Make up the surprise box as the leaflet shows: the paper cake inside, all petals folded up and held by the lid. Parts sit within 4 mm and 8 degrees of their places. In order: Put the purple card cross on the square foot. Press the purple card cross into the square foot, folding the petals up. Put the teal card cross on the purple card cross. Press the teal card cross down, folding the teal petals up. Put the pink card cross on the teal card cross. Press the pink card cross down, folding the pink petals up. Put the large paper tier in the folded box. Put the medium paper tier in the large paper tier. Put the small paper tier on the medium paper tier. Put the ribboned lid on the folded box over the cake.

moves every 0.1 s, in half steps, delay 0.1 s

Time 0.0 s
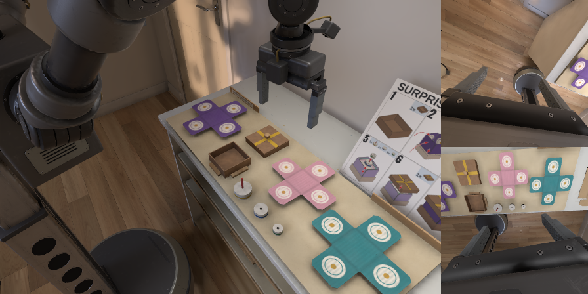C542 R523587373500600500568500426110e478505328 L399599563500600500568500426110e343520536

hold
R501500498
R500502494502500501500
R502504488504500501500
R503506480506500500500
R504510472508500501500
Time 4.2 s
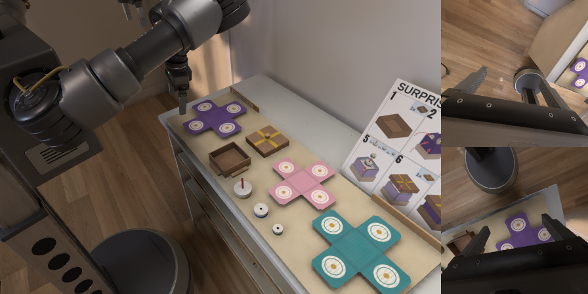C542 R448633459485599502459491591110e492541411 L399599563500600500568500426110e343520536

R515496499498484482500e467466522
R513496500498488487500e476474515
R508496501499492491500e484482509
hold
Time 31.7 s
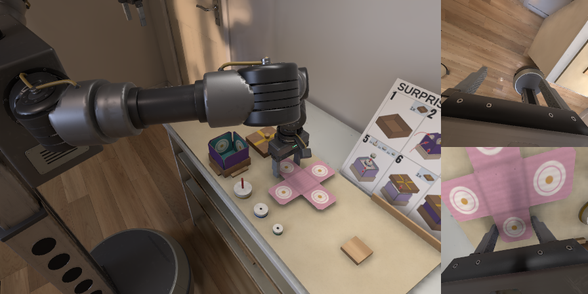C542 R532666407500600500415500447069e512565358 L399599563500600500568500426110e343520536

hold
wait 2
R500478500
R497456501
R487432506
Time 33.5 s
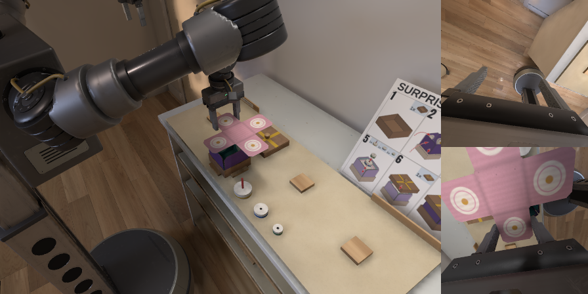C542 R486635430500600500415500447065e506542375 L399599563500600500568500426110e343520536

R466552518
R485554507
R495544502
R498524499
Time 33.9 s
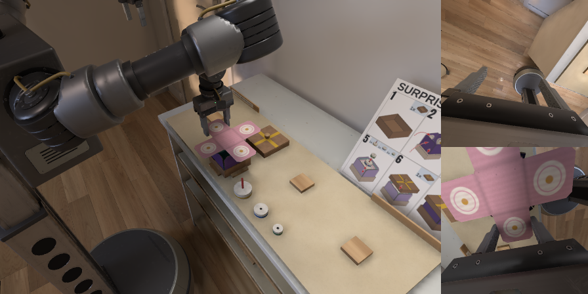C542 R480643433500600500415499447065e506547384 L399599563500600500568500426110e343520536

R498508499
hold
hold
hold
R499506502500502500500
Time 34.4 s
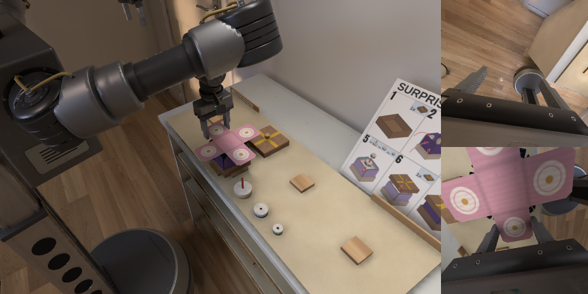C542 R480646433500600500415500447065e506550385 L399599563500600500568500426110e343520536

R499510502
R499510502500502500500
R500506500500502500511
hold
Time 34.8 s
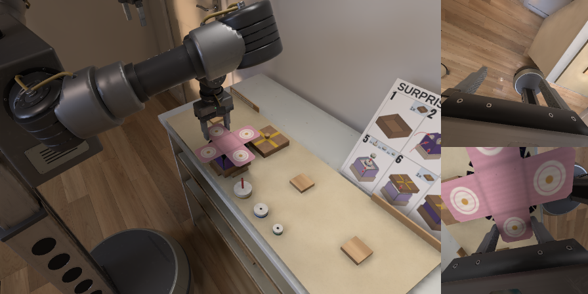C542 R480648433500600500415500448065e506551386 L399599563500600500568500426110e343520536

hold
R500500500
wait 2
R500482500
R501466496500500500460
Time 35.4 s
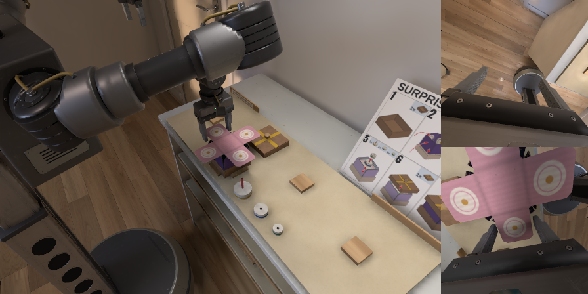C542 R480648433499600500415499448076e506551386 L399599563500600500568500426110e343520536

R510466484500500500460
R518478468500500500460
R530490451500500500460e510488442
R539496440500500500466
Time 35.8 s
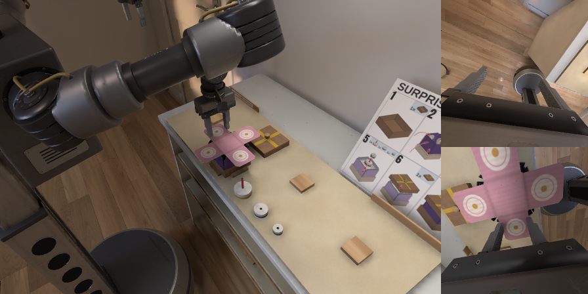C542 R482642429500600500415500448041e507548381 L399599563500600500568500426110e343520536

R534502446
R524508462
R511520481
R502532494
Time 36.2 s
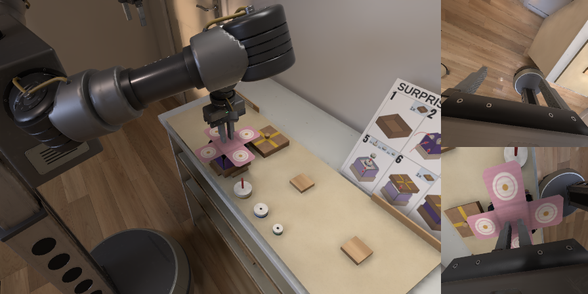C542 R489643419500600500415500448015e509548369 L399599562500600500568500426110e343520536

R500536500
R500536500
R501548498
R501562498
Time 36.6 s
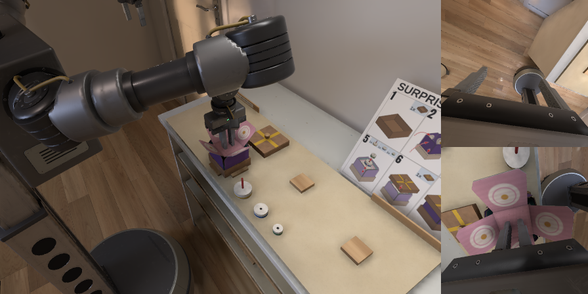C542 R489650419500600500415500448015e510552369 L398599563500600500568500426110e343520536

R500564500500500500500
R500556500
R500544500e500528513
R500532500e502514507
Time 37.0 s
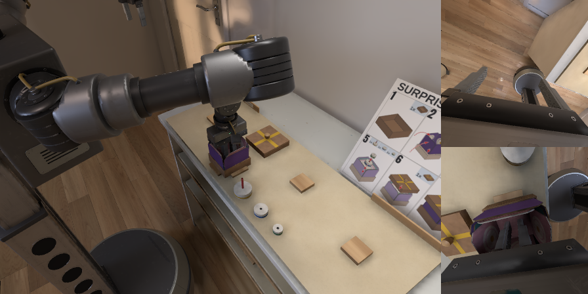C542 R489662419500600500415499448015e511561371 L399599563500600500568500426110e343520536

R500516500e501506503
Re500504500
hold
hold
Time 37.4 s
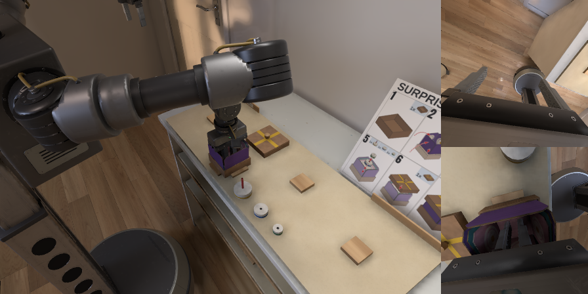C542 R489664419500600500415500448014e511563373 L399599562500600500568500426110e343520536

hold
R500482500
R500456500
R500424500
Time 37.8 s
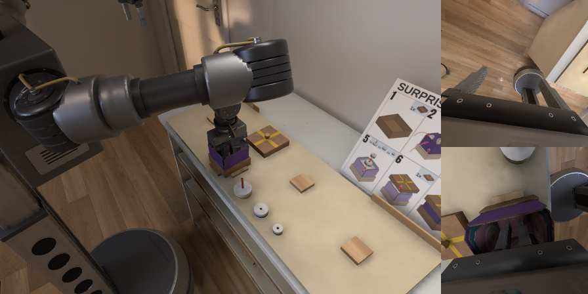C542 R489662419500600500415500448015e511562372 L399599563500600500568500426110e343520536

R500406494
R504408476
R512424455e493446438
R522448427
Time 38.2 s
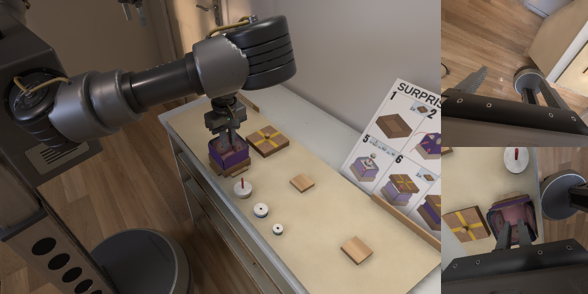C542 R489645416500600500415500448015e510551366 L399599563500600500568500426110e343520536

R529470406500498500517
R531486396
R529498402
R523518423
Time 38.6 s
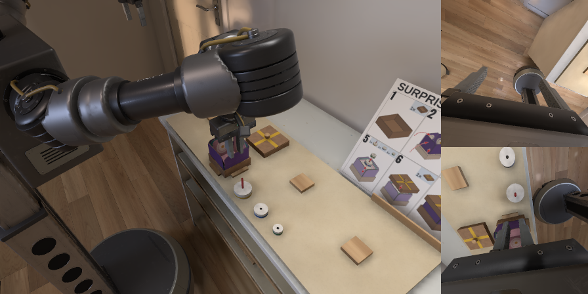C542 R495639398500600501415501447027e508548345 L399599562500600500568500426110e343520536

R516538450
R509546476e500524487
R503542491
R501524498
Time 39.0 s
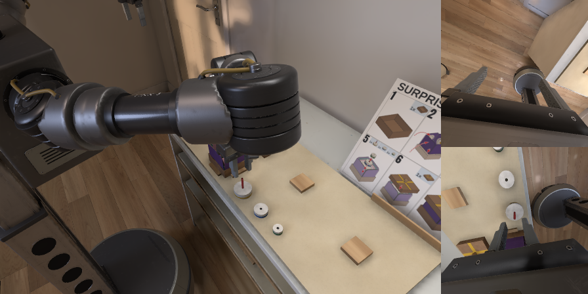C542 R498646388500600500415500447032e506554333 L399599563500600500568500426110e343520536

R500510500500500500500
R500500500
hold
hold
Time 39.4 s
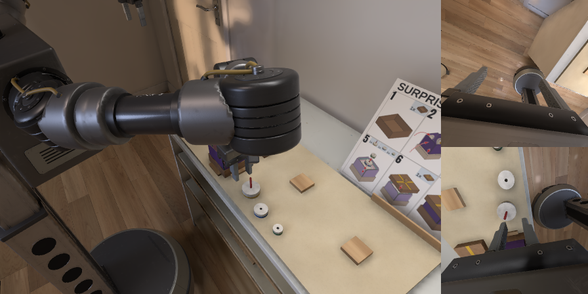C542 R498648388500600500415500447032e507555333 L399599562500600500568500426110e343520536

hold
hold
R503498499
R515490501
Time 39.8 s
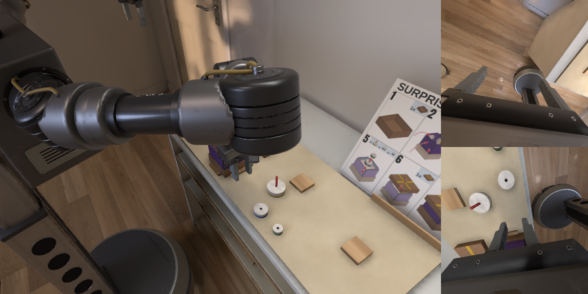C542 R498648388500600500415500447032e507555333 L399599563500600500568500426110e343520536

R529484502
R540490502
R542502500
R534526500
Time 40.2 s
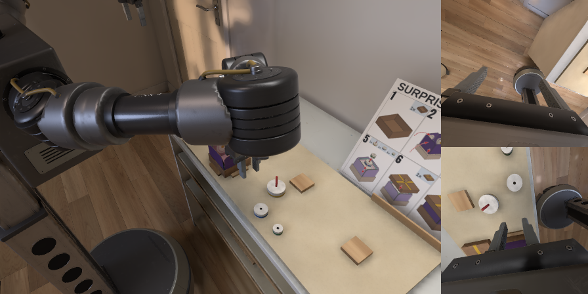C542 R503646388500600500415500447032e506554332 L399599563500600500568500426110e343520536

R522544499
R509548499
R504540501
R500526500
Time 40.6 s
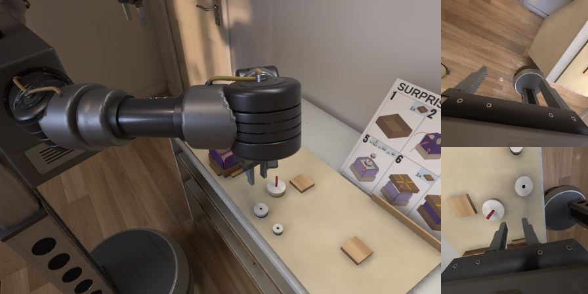C542 R508653388499600500415500447032e507558334 L399599563500600500568500426110e343520536

R500514500
R498506499
R500504500
hold
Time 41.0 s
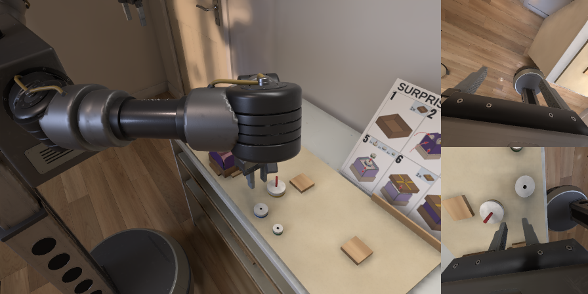C542 R508657388500600500415500447032e508560334 L399599563500600500568500426110e343520536

hold
R500498500500500500468
hold
hold
hold
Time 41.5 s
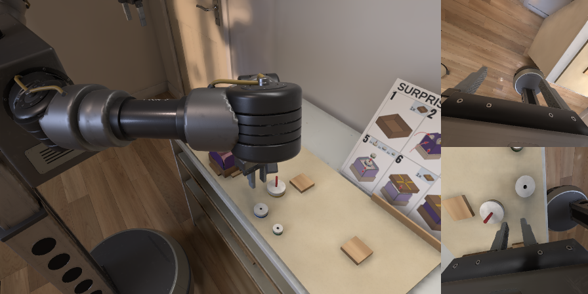C542 R508657388500600500415500447019e508560334 L399599563500600500568500426110e343520536

hold
hold
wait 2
R500500500500500500532
hold
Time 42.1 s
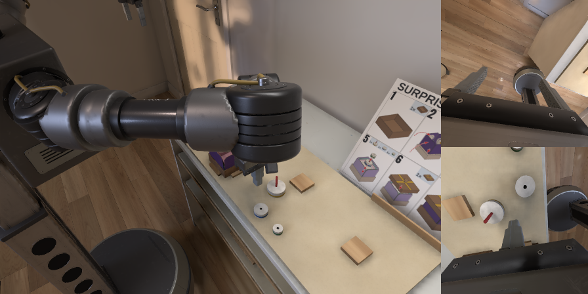C542 R508657388500600500415500447000e508560334 L399599563500600500568500426110e343520536

hold
hold
hold
hold
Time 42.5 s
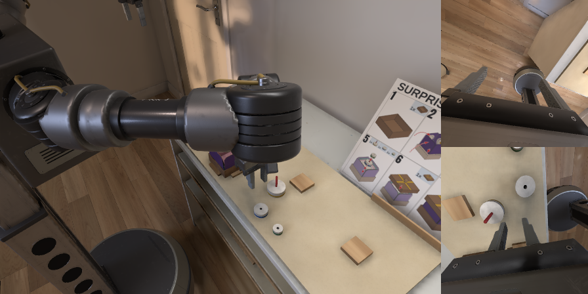C542 R509657388500600500415500447032e508560334 L399599563500600500568500426110e343520536

R498490499
R498474499
R500462500
R500462500
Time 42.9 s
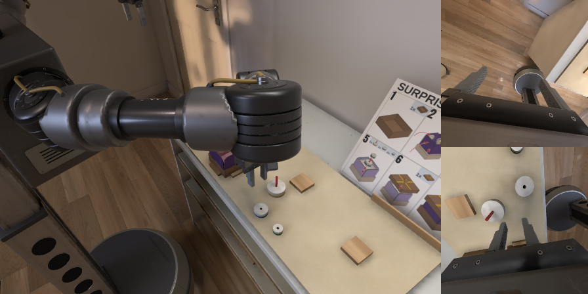C542 R508654388500600500415500447032e507559334 L399599563500600500568500426110e343520536

R500470500
R500482500
R500490500
hold
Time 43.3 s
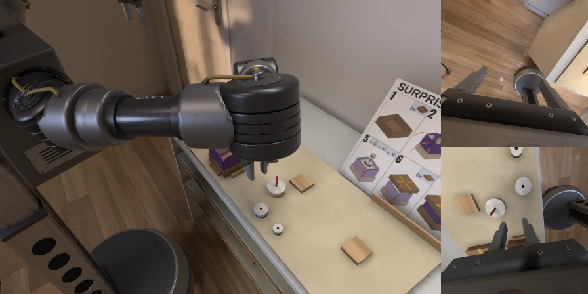C542 R508649388500600500415500447032e507556332 L399599563500600500568500426110e343520536

hold
hold
R517496500
R536492500
R553494500
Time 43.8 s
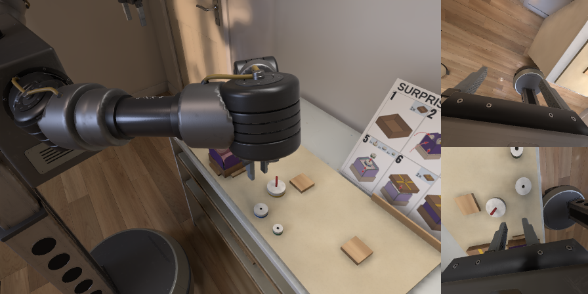C542 R509648388500600500415500447032e507556332 L399599563500600500568500426110e343520536

R559500500
R549520500
R528538499
R511544498
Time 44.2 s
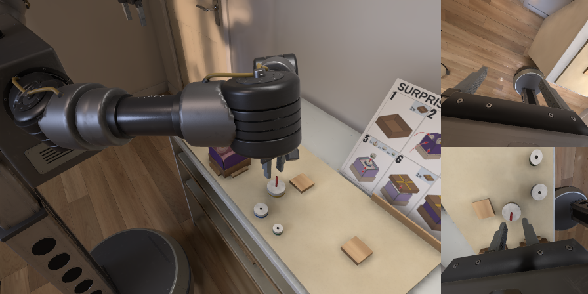C542 R520649389499600500415500447032e507557334 L399599563500600500568500426110e343520536

R504538499
R500524500
R500514500
R498506499
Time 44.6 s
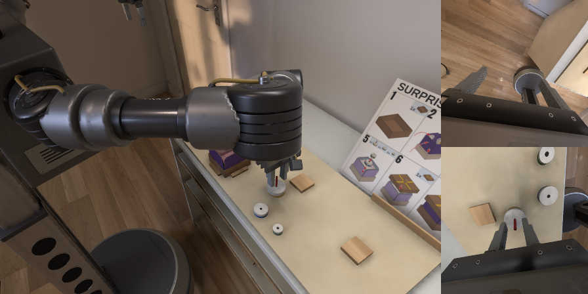C542 R522656388500600500415500447032e508560336 L399599563500600500568500426110e343520536

R498504499
hold
hold
R500500500500500500468
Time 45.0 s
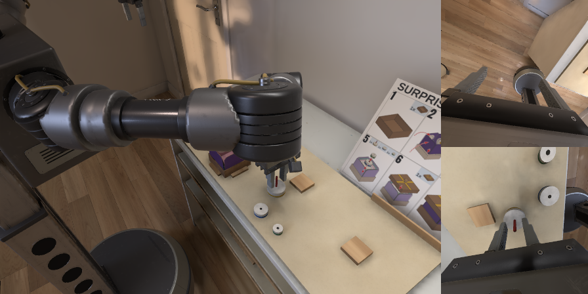C542 R522657388500600500415500447032e508561336 L399599563500600500568500426110e343520536

hold
hold
hold
hold
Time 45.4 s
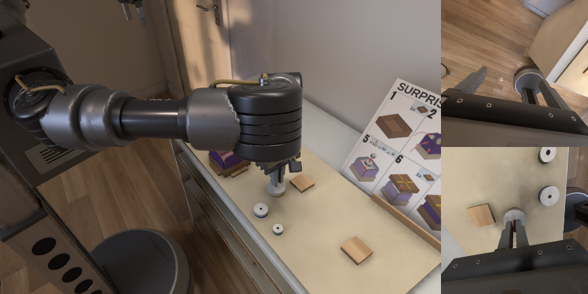C542 R522657388500600500415500447005e508561336 L399599563500600500568500426110e343520536

hold
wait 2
R500480500
R497460501
R490440509e495468496
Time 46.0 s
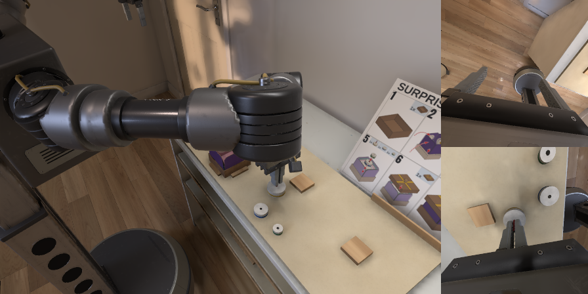C542 R522657388500600500415500447005e508560335 L399599563500600500568500426110e343520536

R481428519e495458507
R464426534
R449434548
R436450560
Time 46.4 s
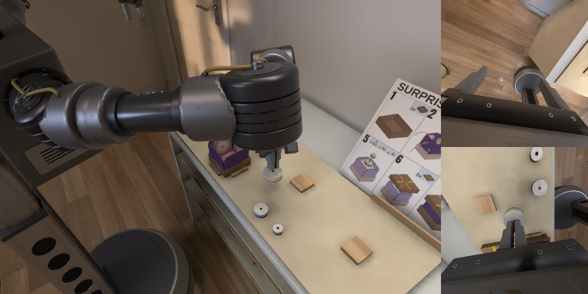C542 R518643392500600501415500447005e507553336 L399599562500600500568500426110e343520536

R430462566e502458565
R426470569e499450574
R426472569e496452575
R428474565
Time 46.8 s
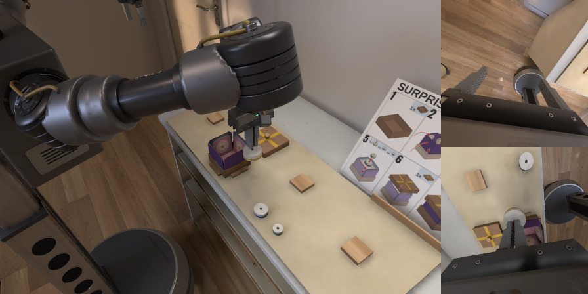C542 R504634405500600500415500447005e508544348 L399599563500600500568500426110e343520536

R434478559
R450494546
R464512534
R481526519
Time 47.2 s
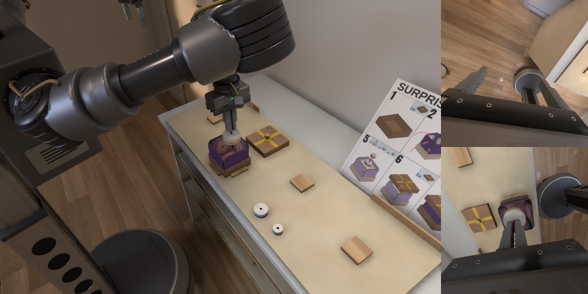C542 R491630417500600500415500447005e507539362 L399599563500600500568500426110e343520536

R493528508
R499520502
hold
hold
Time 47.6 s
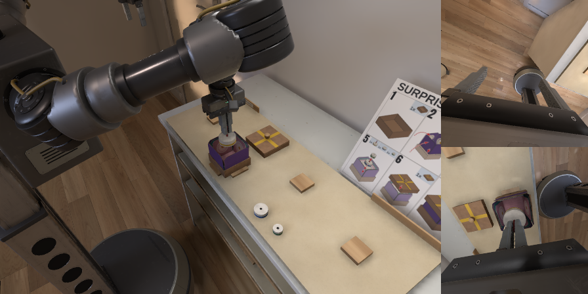C542 R489635420500600500415500447005e507542367 L399599563500600500568500426110e343520536

hold
R498520499
R498544499
R501564498
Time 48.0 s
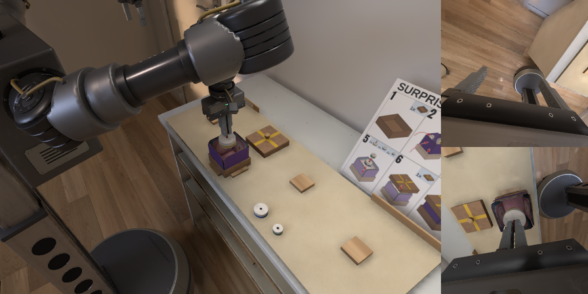C542 R488636420500600500415500447005e508543367 L399599563500600500568500426110e343520536

R503572499e509544516
R500568500
R500552500
R498534499
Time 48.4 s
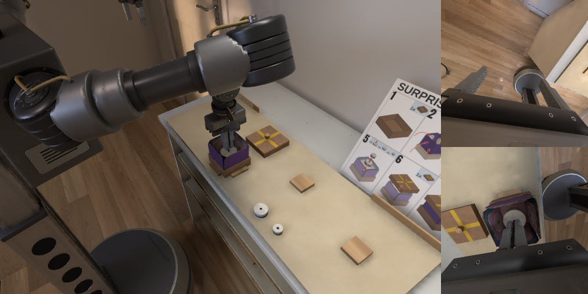C542 R489651420500600500415500447005e510552370 L399599563500600500568500426110e343520536

R500518500
R500508500
R500504500500500500517
hold
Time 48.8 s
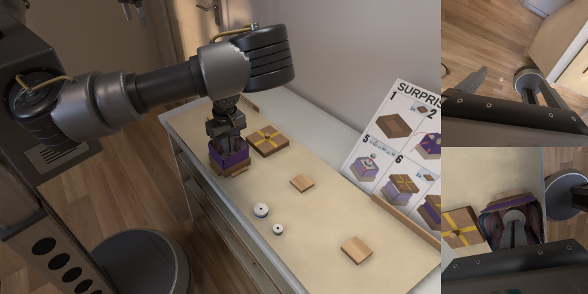C542 R489655419500600500415500447005e510556371 L399599563500600500568500426110e343520536

hold
hold
hold
hold
R500476500
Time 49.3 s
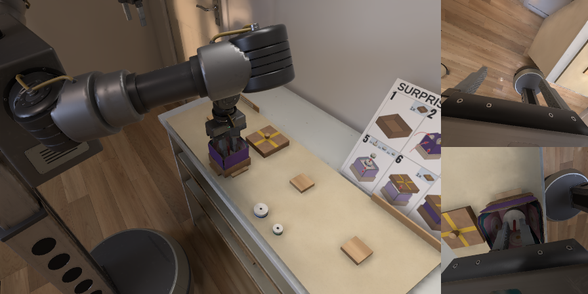C542 R489655419500600500415500447022e510556371 L399599563500600500568500426110e343520536

R501452498
R502434494
R504436482
R517454459
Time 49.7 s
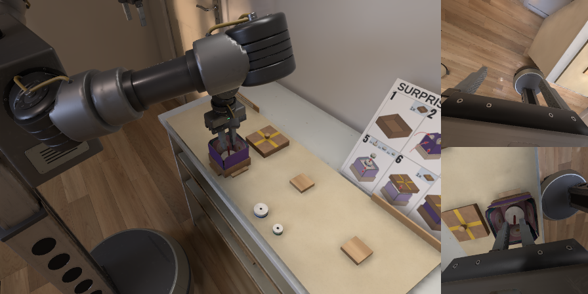C542 R489646419500600500415500447022e509551369 L399599563500600500568500426110e343520536

R528480434500500500536e498488423
R539502410e497504401
R545508397
R546512391
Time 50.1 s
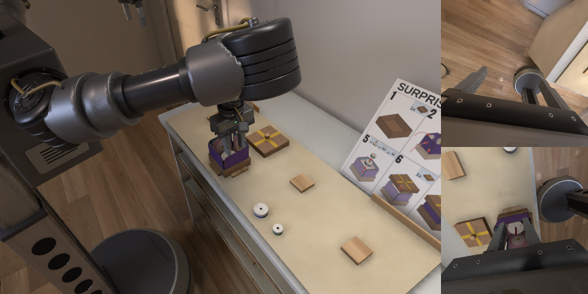C542 R495642404500600500415500447043e509547353 L399599563500600500568500426110e343520536

R546512391
R545512393
R543512397
R536522411e468528416
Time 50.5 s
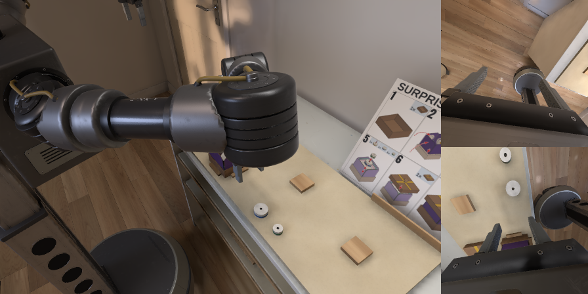C542 R504644382500600501415500447058e505554328 L399599563500600500568500426110e343520536

R528532434
R517538464
R507538486
R501526496
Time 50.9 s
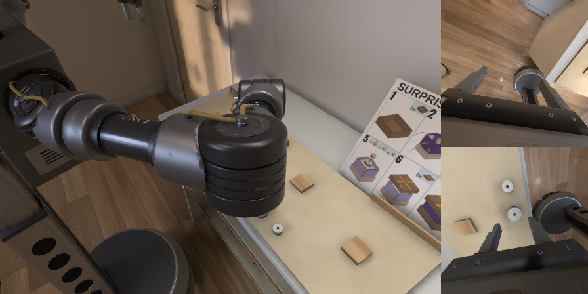C542 R509650371500600501415500447058e500560315 L399599562500600500568500426110e343520536

hold
hold
hold
hold
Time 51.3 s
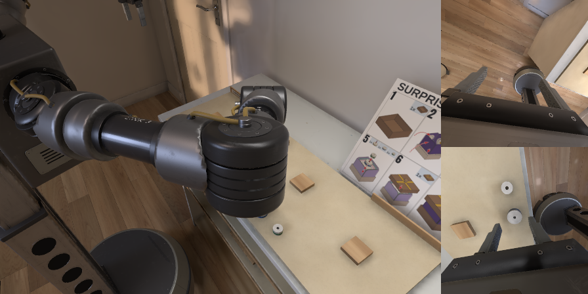C542 R509653370500600500415500447058e500561315 L399599563500600500568500426110e343520536

R499514502
R499530502
R500544500e507522511
R500548500e506534508
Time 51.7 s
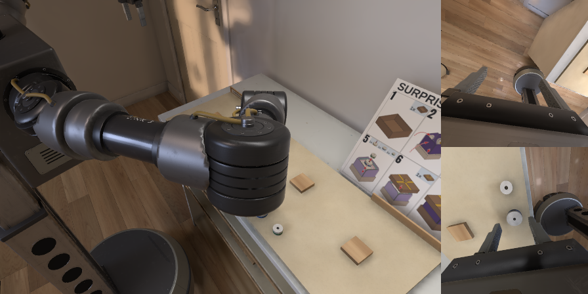C542 R509657370500600500415500447058e501562316 L399599563500600500568500426110e343520536

R498544499e504530506
R498532499500500500500e503520503
R500516500
hold
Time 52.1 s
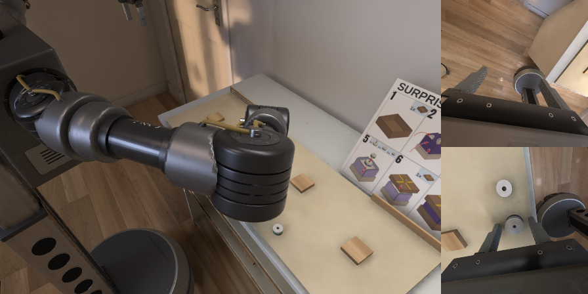C542 R509665370500600500415500447058e502567317 L399599562500600500568500426110e343520536

R500500500
R500500500500500500471
hold
hold
hold
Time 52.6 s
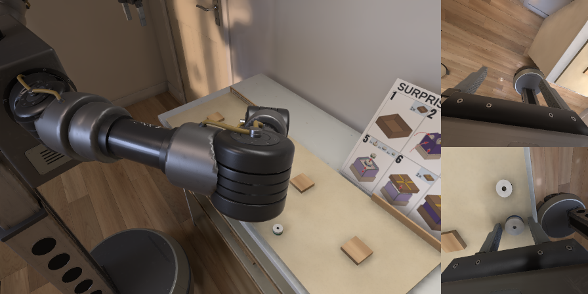C542 R509665370500600500415500447055e502567318 L399599563500600500568500426110e343520536

hold
hold
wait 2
R499480502
R495458507
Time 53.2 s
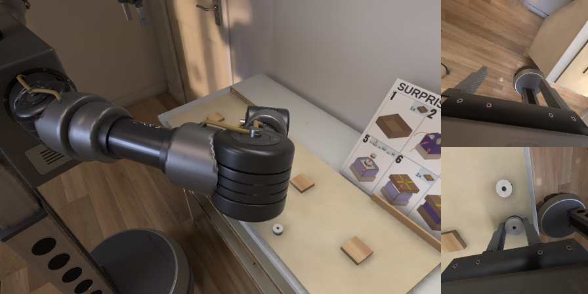C542 R509665370500600500415500447037e502567318 L399599563500600500568500426110e343520536

R489442526
R479438548
R471438570
R465440585
